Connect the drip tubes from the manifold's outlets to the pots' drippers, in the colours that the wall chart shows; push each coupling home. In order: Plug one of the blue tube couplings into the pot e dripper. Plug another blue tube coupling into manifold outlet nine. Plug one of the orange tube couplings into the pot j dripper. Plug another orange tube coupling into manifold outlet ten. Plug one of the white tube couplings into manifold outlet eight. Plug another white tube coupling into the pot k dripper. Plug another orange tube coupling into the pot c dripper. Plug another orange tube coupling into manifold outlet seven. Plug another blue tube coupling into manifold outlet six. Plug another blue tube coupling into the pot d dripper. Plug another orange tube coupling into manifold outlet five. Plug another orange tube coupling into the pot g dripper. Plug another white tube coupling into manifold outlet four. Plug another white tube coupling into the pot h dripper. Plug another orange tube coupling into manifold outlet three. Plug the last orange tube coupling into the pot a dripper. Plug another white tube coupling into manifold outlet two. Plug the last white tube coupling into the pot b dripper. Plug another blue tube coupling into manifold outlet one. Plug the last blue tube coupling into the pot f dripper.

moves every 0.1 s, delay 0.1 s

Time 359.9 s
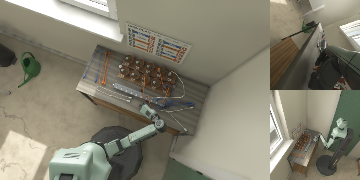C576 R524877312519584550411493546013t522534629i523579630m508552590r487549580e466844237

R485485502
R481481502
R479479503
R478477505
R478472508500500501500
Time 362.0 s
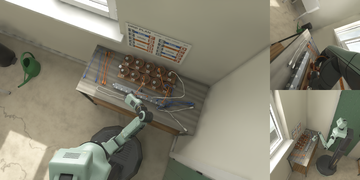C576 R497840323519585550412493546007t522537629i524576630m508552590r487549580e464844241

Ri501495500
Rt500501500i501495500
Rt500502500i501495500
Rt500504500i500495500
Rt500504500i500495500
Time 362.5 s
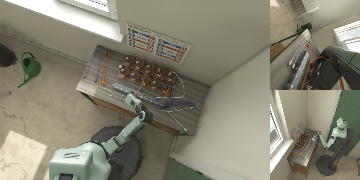C576 R497840323519585550412493546001t522540629i525569631m508552590r487549580e464844241

Rt500504500i500495500
Rt500504500i501495500
R501499500t500505500i501495499
R508499499t500505500
R516499498500500499500t500505499
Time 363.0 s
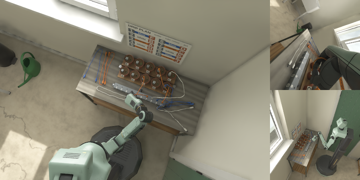C576 R497840323519585550412493546000t522546629i525562631m508552590r487549580e464844241

R523499498501501498500t500506499
R528499498501501497500i500497498
R530500497501501496500t500506499
R531500496502502496500t501503499i500499499
R531501496503502495500t501504497i501496497m500500499r500500499
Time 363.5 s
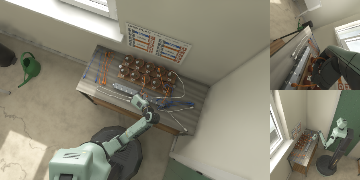C576 R511839322523583551412496547000t521548630i525563632m508552590r487549580e471843244

R531501496503502495500t502507495i502492495m500500496r500500497
R530503495503502495500t502511493i502489493r500500496
R530504494503502495500m500500496
R531505494504502496500m500500496r500500497
R530506493504502497500m500500496r500500497
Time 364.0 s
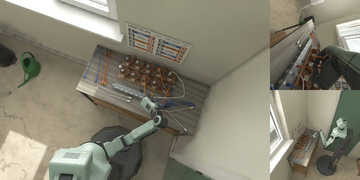C576 R528840319531577555413500550000t522549629i528561630m508552586r487549576e476842243

R530508492504502497500m500500496r500500497
R529509492504502497500i498491495m500500496r500501497
R527510491503502497500m500500496r500501497
R526510490502501498500m500500497r500501497
R522509491502501499500m500501497r500501497
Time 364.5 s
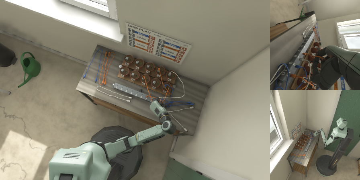C576 R545845315536571560415500552000t522549629i530561630m508553579r486550572e481841242

R517507492502501499500i497492495r500501497
R509502495m500501498
Rr500501497
hold
R501498499
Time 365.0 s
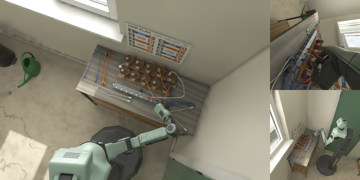C576 R552848312538569561415500552000t521550629i527561630m508554576r486552570e483840241

hold
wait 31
Rt501505497i500492495
Rt507511497i499497500m500500502
Rt528522496i497527513m500496520r500495506
Rt546537489i500572511m498522562r499501544
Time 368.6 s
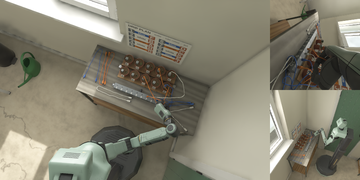C576 R552848312538569561415501553000t521549629i525562631m508554576r486552569e483840241

Rt548549476i503592492m497584569r495547573
Rt527549468i508574478m498626529r492615546
Rt504542467i509537479m500607485r492619503
R499500501t490527477
Rt492512490i504509491m500516485r499524481
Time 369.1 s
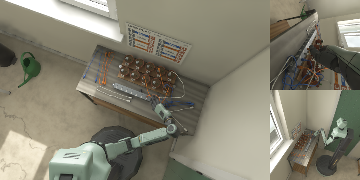C576 R552848312538569561415500553033t578612598i531663625m505667637r479649636e484840241

Rt495503499m500508491r499509490
Rm500507492r499506492
Rm499506493
R500499499
R502499497r499500500
